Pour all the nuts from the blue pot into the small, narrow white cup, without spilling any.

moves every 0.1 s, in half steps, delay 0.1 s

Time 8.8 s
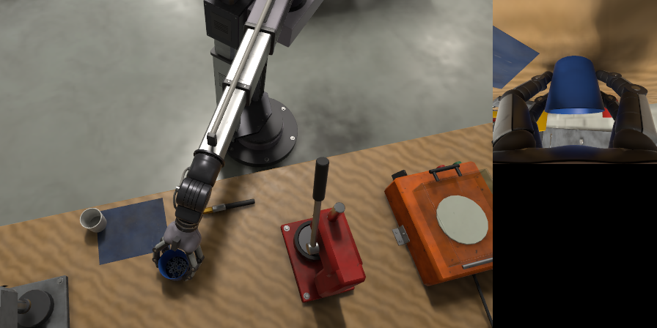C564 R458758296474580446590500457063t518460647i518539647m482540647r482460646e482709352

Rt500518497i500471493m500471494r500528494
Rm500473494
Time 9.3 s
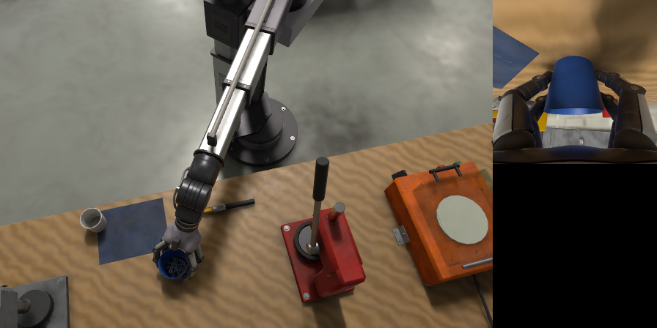C564 R458758296474580446590500457059t519461646i518536647m482537646r482462646e482709352

hold
R500496500496500502500
R500488500492500504500
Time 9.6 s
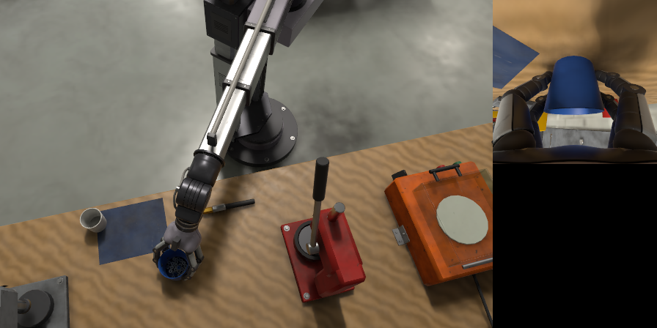C564 R458758295474580445590500457059t519461646i518536647m482537646r482462646e482709353

R499478502484502507500
R495466503478506511500
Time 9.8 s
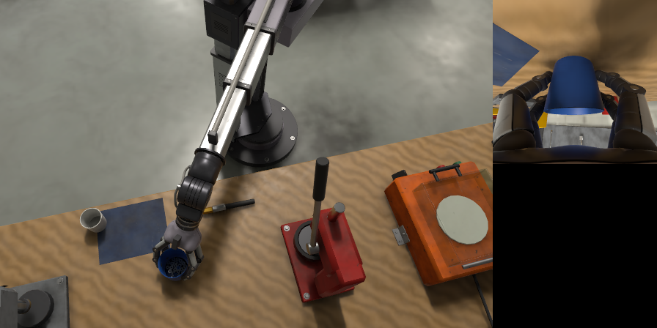C564 R457756295472576442590500456059t519461646i518536647m482537646r482462646e483709355

R481458508473512514500
R467452512470518514500
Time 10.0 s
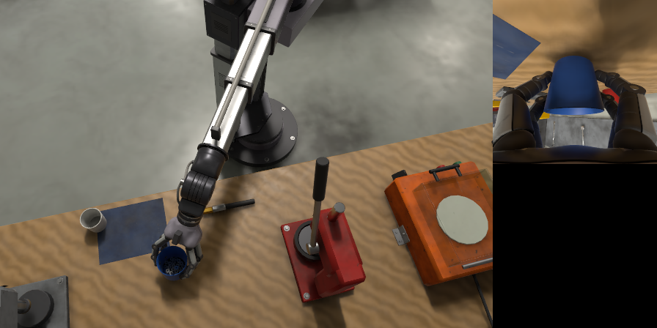C564 R456751296466569436588500453059t519461646i518536647m482537646r482462646e485709359

R455454515473524511500
R449460515475528505500
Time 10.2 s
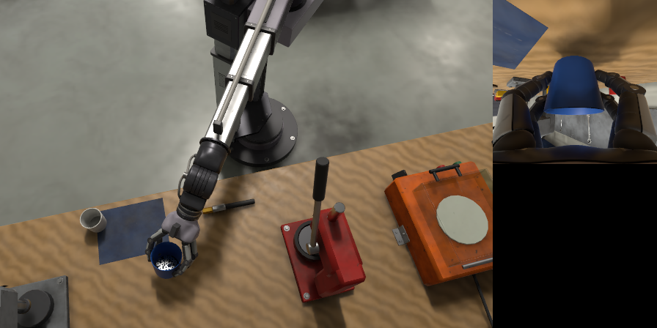C564 R451746297457561433584499446059t519461646i518536647m482537646r482462646e485709362

R447466514476530501500
R447468514476532498500
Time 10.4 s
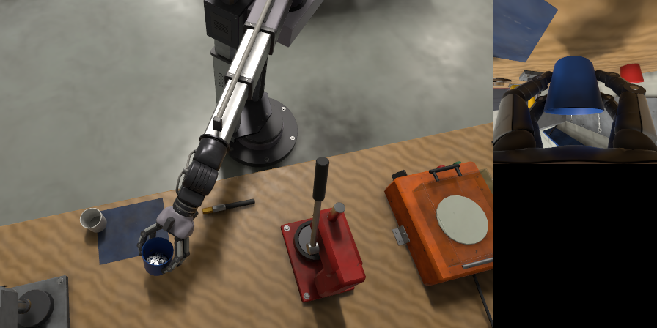C564 R445742299450555433578494437059t519461646i518536647m482537646r482462646e484709364

R450472514475532495500
R450472514474530494500
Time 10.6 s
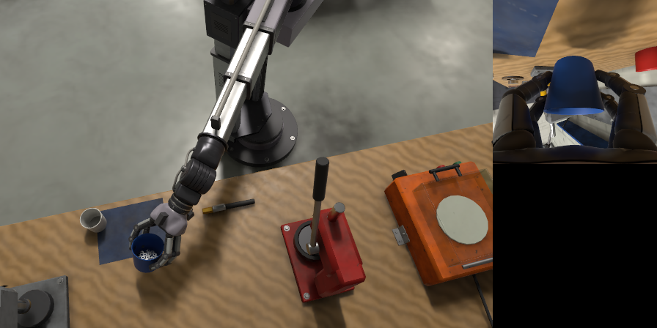C564 R439739301443550435569487429059t519461646i518536647m482537646r482462646e483709364

R450474514474528494500
R447476514475530493500
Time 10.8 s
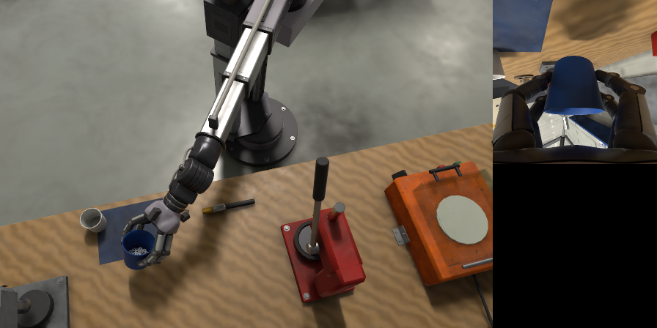C564 R434736302437545436562478424059t519461646i518536647m482537646r482462646e481709365

R447476514474528491500
R449476512472526493500
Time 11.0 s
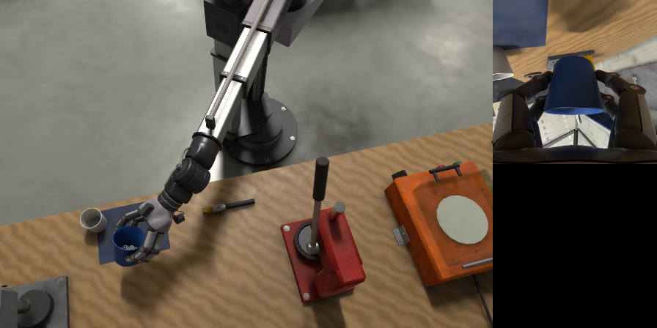C564 R428734304432541439553469421059t519461646i518536647m482537646r482462646e479709365

R447476514472526493500
R447478514472526493500
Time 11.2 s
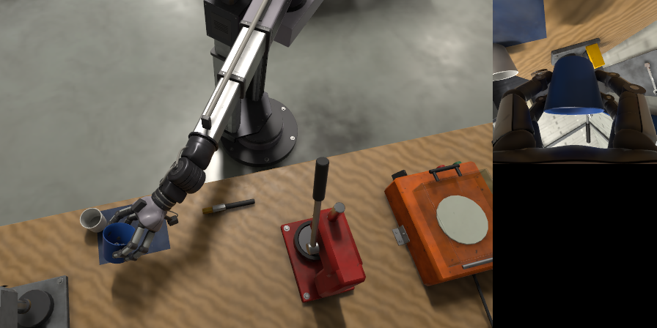C564 R422731305427537442544460420059t519461646i518536647m482537646r482462646e476709364

R447478514471524492500
R446478515468522492500
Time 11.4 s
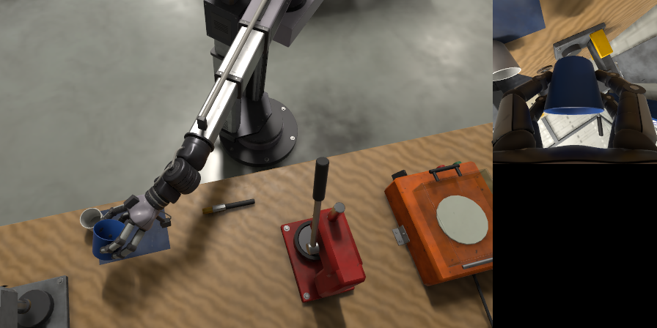C564 R417729307423533445536450421059t519461646i518536647m482537646r482462646e473709364

R443476516468520492500
R443476516468518492500
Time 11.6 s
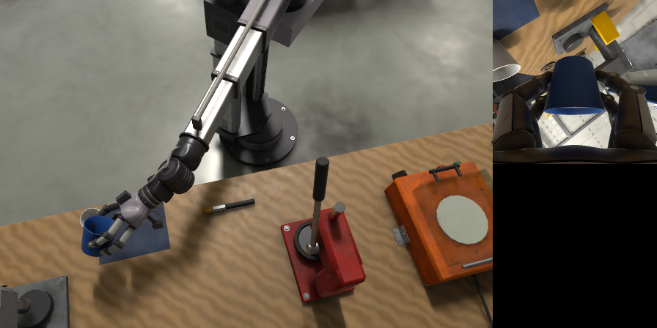C564 R411727309420529447528440425059t519461646i518536647m482537646r482462646e470709364

R442476514465518492500
R442476514465516492500
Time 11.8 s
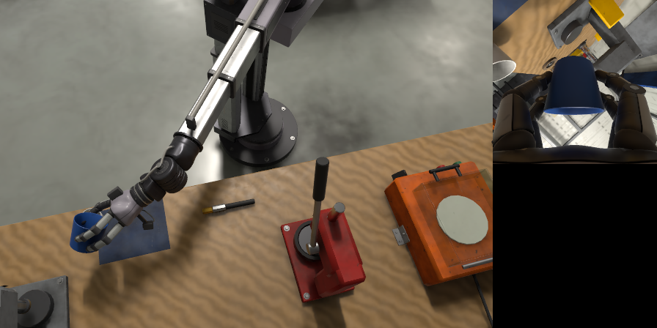C564 R405724310418525449522431431059t519461646i518536647m482537646r482462646e466709364

R445476514465514492500
R449476515467512493500
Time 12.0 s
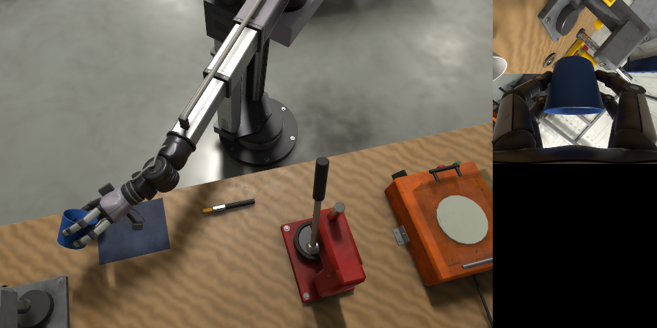C564 R399722312416521450516422440059t519461646i518536647m482537646r482462646e461709365

R455478515470510496500
R463480511474508497500
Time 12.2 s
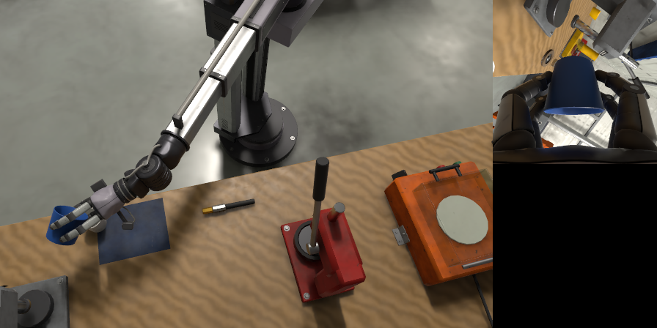C564 R393719313414517451513415448059t519461646i518536647m482537646r482462646e458709366

R475486505483506499500
R486490504490504500500
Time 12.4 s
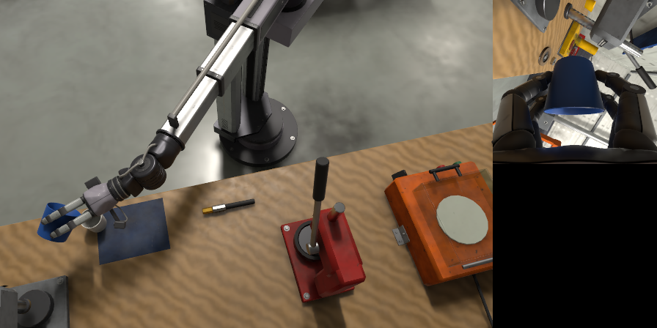C564 R391718314413514452511412454059t519461646i518536647m482537646r482462646e455709366

Rt500520496i500472493m500472493r500528493
R499496502
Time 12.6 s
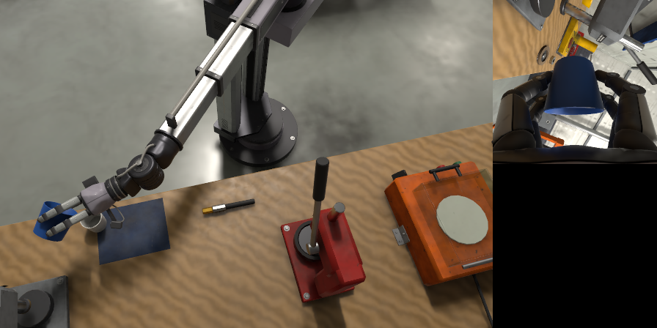C564 R390717314413513453510411456059t519461646i518536647m482537646r482462646e455709366

hold
R500500500500500500500
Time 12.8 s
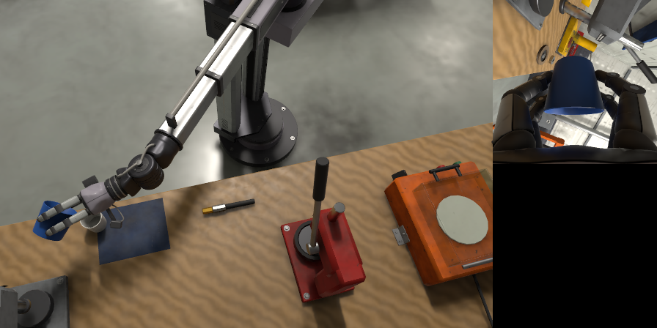C564 R390717314413513453511411456059t519461646i518536647m482537646r482462646e455709366

R500500500
hold
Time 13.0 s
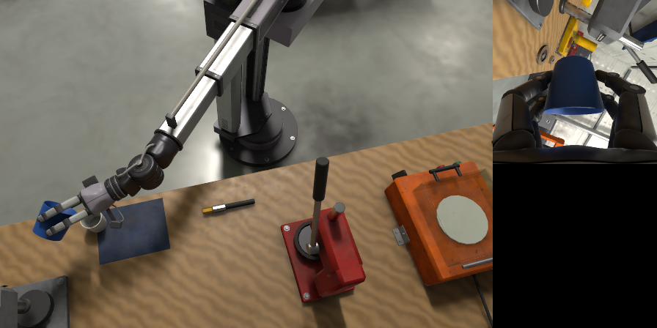C564 R390717314413513453511411456059t519461646i518536647m482537646r482462646e455709366

hold
hold
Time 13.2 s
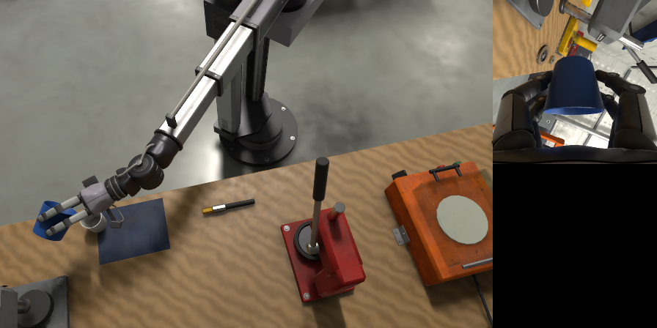C564 R390717314413513453511411456059t519461646i518536647m482537646r482462646e455709366

R500500500
R500510500e500512500
R500528500e500528500
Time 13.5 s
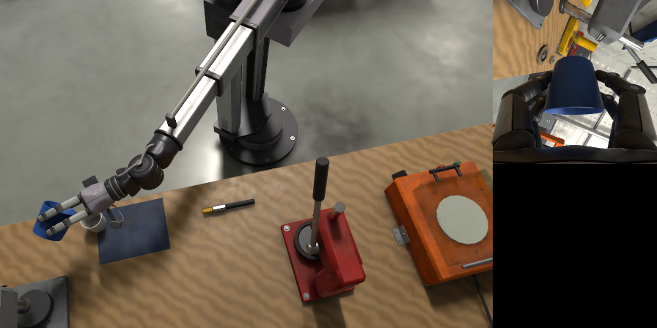C564 R390717314413513453511411456059t519461646i518536647m482537646r482462646e455709366

R500544500e500542500
R500554500e500546500
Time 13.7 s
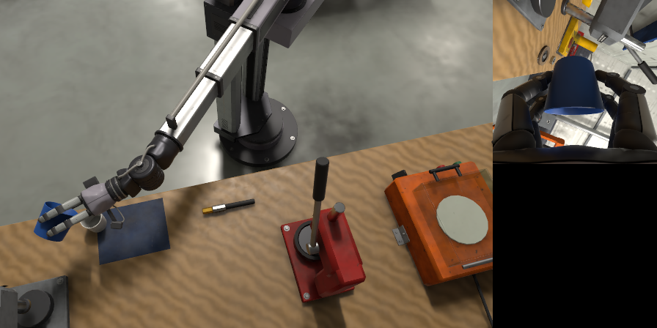C564 R390721314413513453510411456059t519461646i518536647m482537646r482462646e455714366

R500558500e498548499
R500552500e500546500
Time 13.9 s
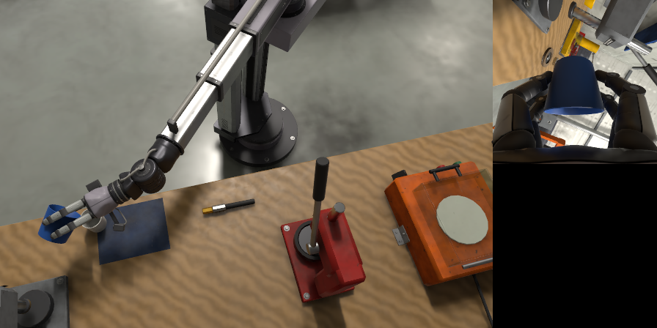C564 R390726314413514453510411455059t519461646i518536647m482537646r482462646e455719366

R500542500e500544500
R500526500e502534501
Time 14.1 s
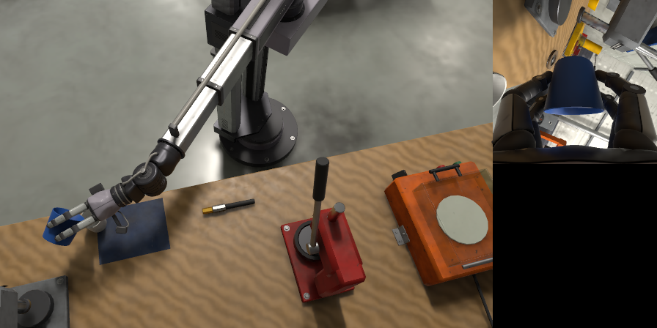C564 R390731314413514453510411455059t519461646i518536647m482537646r482462646e455724366

hold
hold
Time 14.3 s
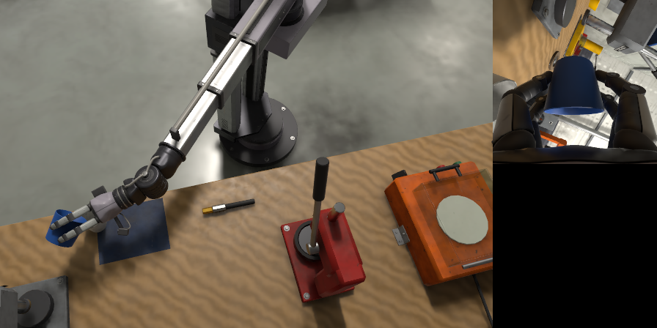C564 R390734314413513453511411456059t519461646i518536647m482537646r482462646e455726366

hold
hold
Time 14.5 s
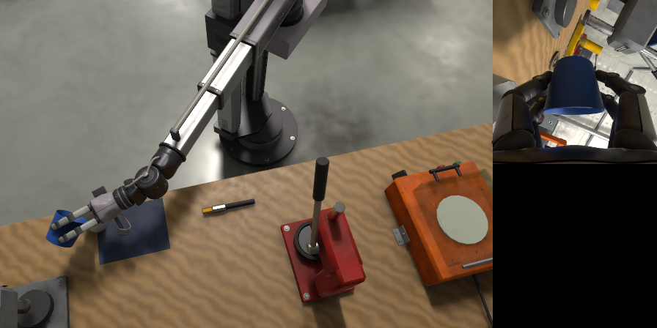C564 R390734314413513453511411456059t519461646i518536647m482537646r482462646e455726366

hold
R502500501496500499500
R502500501491500495500
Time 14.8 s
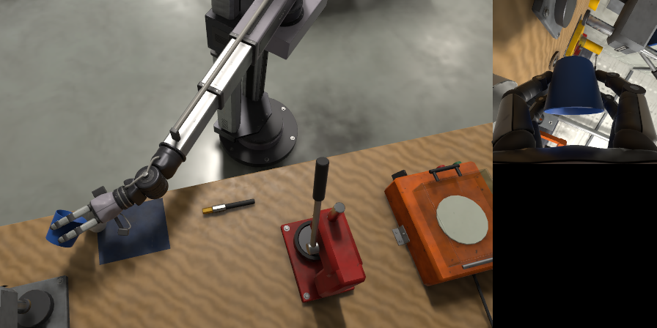C564 R390734314413513453510411456059t519461646i518536647m482537646r482462646e455725366

R503498503484502492500
R502498504478504489500
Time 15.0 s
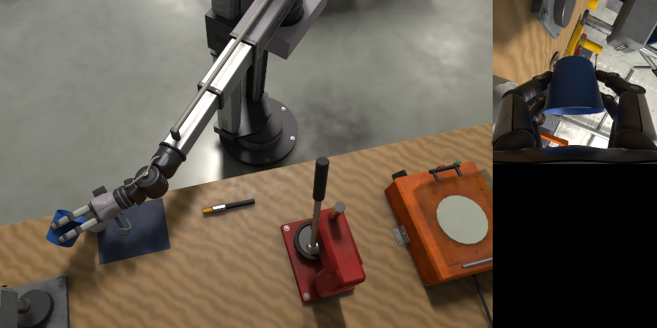C564 R390734314413513452508409460059t519461646i518536647m482537646r482462646e455726366

R503500505471504484500
R504502508468504482500
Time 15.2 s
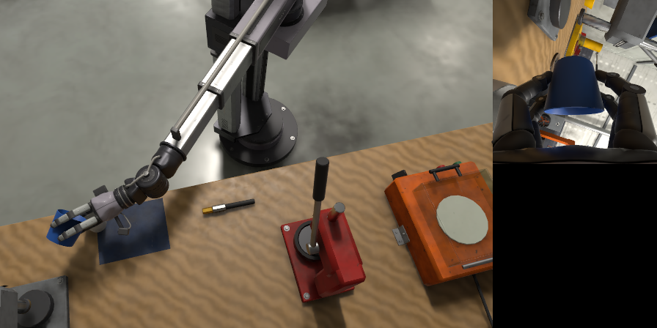C564 R390733315413513453504405468059t519461646i518536647m482537646r482462646e456726367

R504506508468506479500
R502508507469506478500
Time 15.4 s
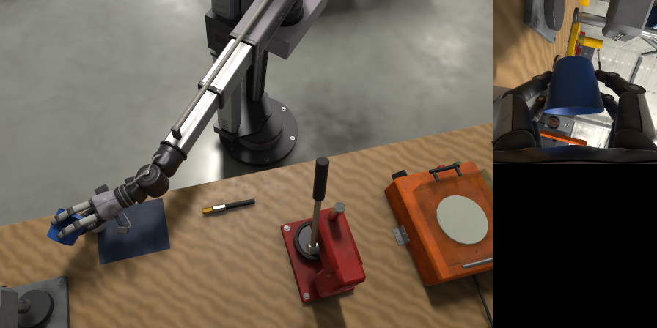C564 R391734316413513452496402479059t519461646i518536647m482537646r482462646e456726367

R501508506468506479500
R501504508467506481500
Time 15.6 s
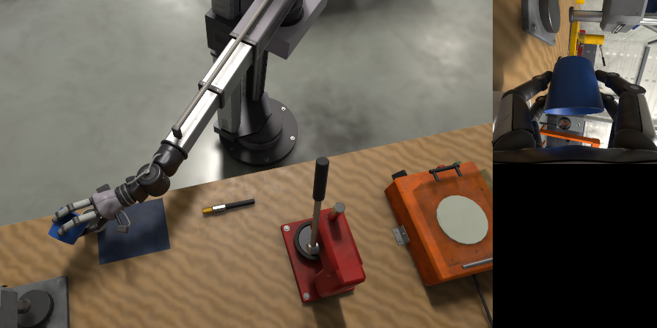C564 R391735316413515453488401491059t519461646i518536647m482537646r482462646e456726368

R502500507467506481500
R502500507467504483500
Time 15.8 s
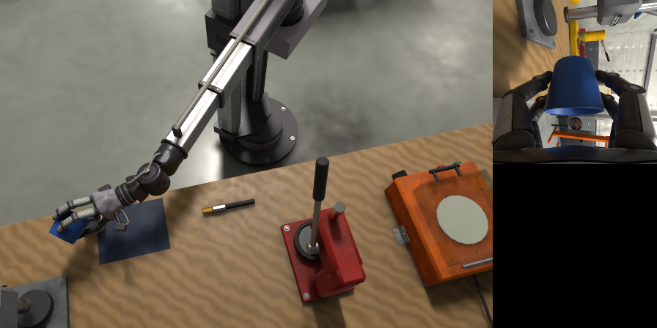C564 R391735317413515453481402504059t519461646i518536647m482537646r482462646e456726369

R501500508467504483500
R501500508470506483500
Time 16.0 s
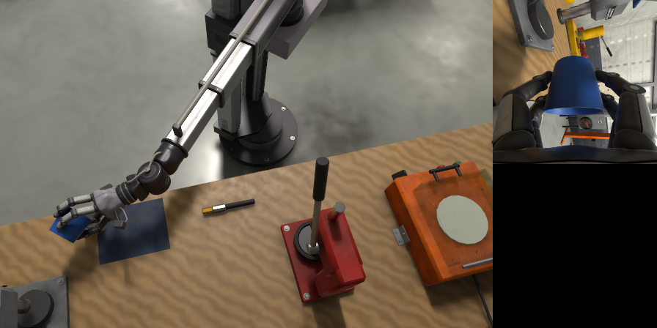C564 R391735318413515452475404516059t519462646i518536647m482537646r482462646e456726370

R501500508473506483500
R502502507473504483500
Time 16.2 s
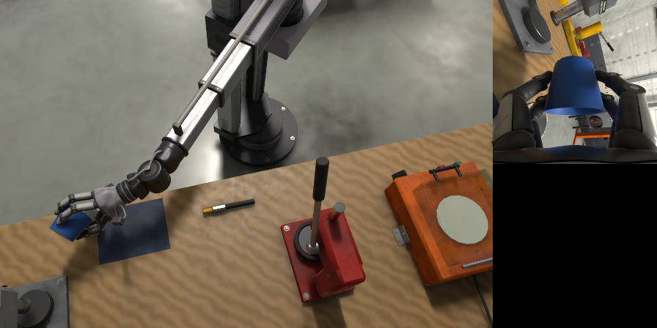C564 R391735319413515453470408527059t519462646i518536647m482537646r482462646e456726370

R499502507475504483500
R501504506479504485500
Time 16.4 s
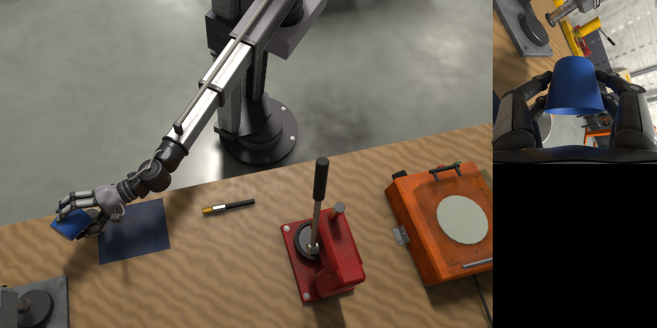C564 R391735320413515452465414536059t519462646i518536647m482537646r482462646e456726371

R499506504479504485500
R501508506477506484500
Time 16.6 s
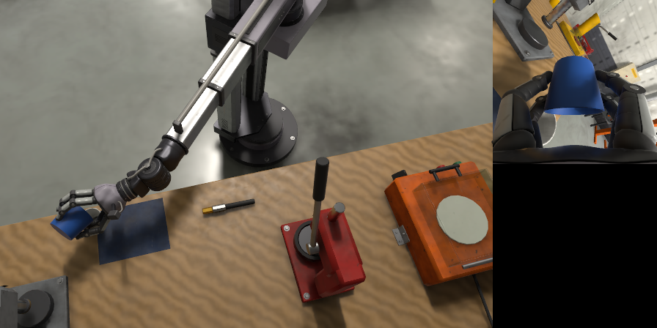C564 R391736320414516452461419543059t519462646i518536647m482537646r482462646e456726372

R498508506478506482500
R501508506478506482500
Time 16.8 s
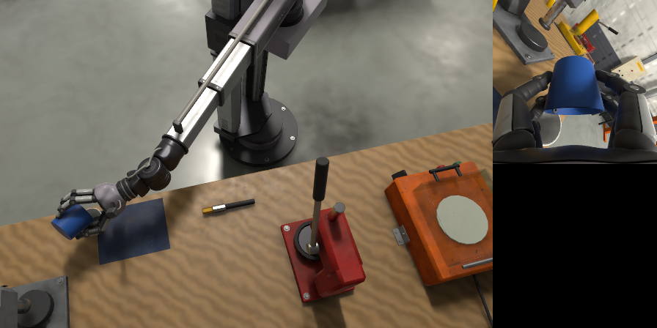C564 R391737321414518453457425551059t519462646i518536647m482537646r482462646e456726372

R499508504477506481500
R499510504475506480500
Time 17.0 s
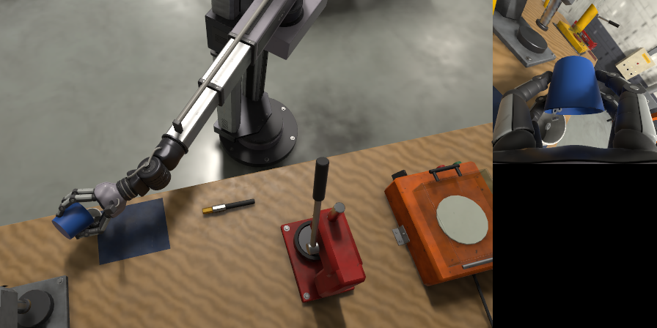C564 R391738322414519453454433558059t519462646i518536647m482537646r482462646e456726372

R499510504475506480500
R501506506475506483500
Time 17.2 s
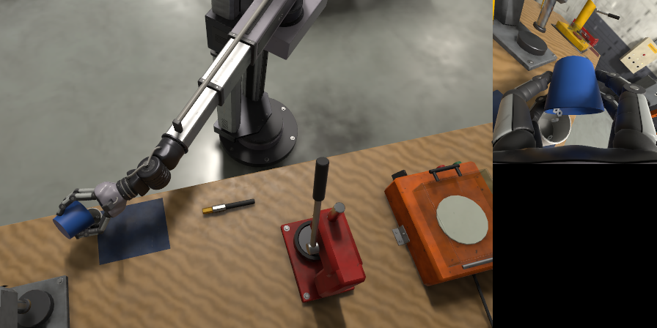C564 R391739322414521453450442565059t519462646i518536647m482537646r482462646e456726373

R502502504476506485500
R502498504476506485500
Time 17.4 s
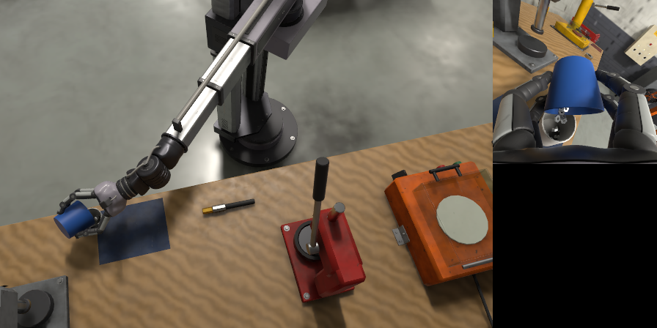C564 R391739322414522453449451571059t519462646i518536647m482537646r482462646e456726373

R502494504478506489500
R503490505481504495500
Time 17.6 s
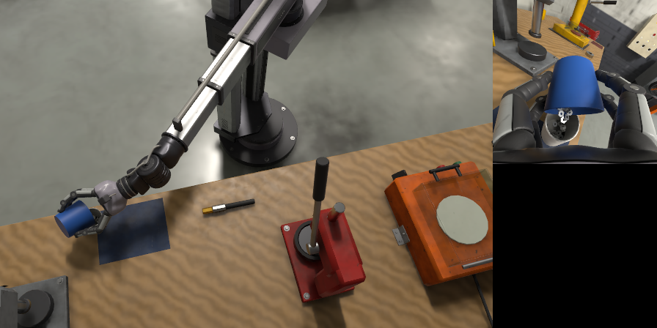C564 R391739323415522453448460576059t519462646i518536647m482537646r482462646e456725374

R505486504483504499500
R503484503484502500500
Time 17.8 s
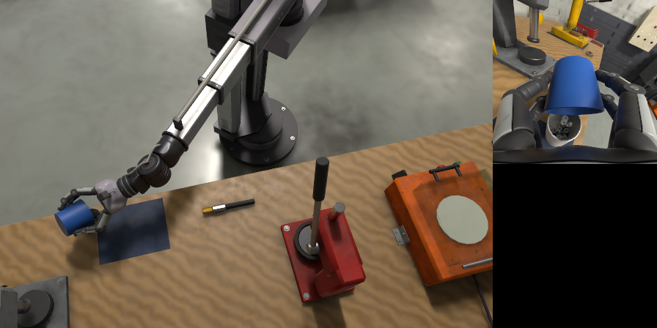C564 R392738323414520453449466579059t519462646i518536647m482537646r482462646e457725374

R503484503485502503500
R502482504488502506500
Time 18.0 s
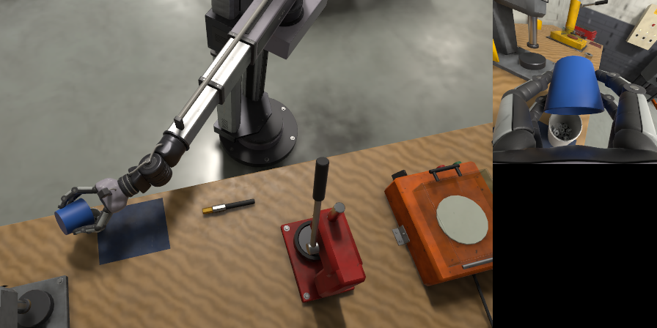C564 R392736324414517453449471581059t519462646i518536647m482537646r482462646e457726375

R505480504489502507500
R505474504489500507500
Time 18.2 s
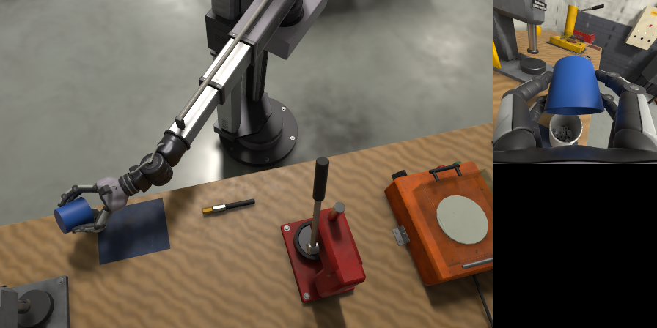C564 R392734324413513453451473583059t519462646i518536647m482537646r482462646e458726375

R506470505488500508500
R506468505488500511500
